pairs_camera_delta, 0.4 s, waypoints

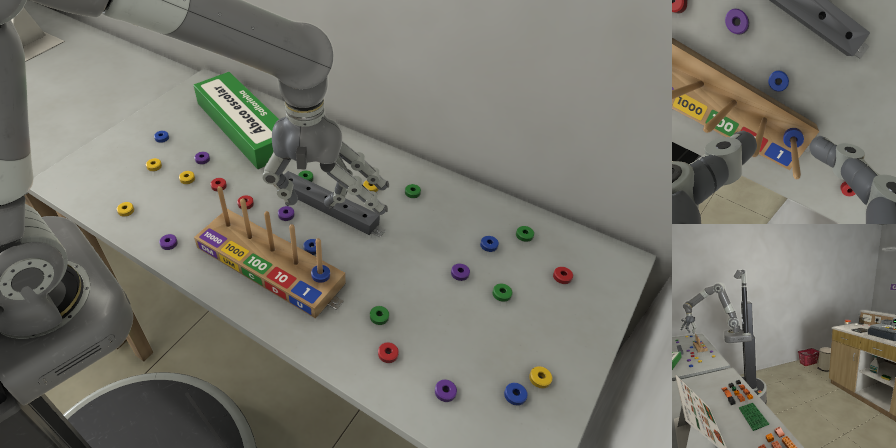R -45 -49 997, 2 68 73, 99 7 -8, 47, tips 0 -37 176, 30 125 157, 0 34 178, -30 125 157. Base. Camera 880, -2 -68 -73

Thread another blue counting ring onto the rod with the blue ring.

position x=-4 y=-8 z=+24 rotation rx=+0.2 ry=+10.8 rz=+11.7 grip=+1 index index_x=+0 index_y=+0 index_z=+0 middle middle_x=+0 middle_y=+0 middle_z=+0 ring ring_x=+0 ring_y=+0 ring_z=+0
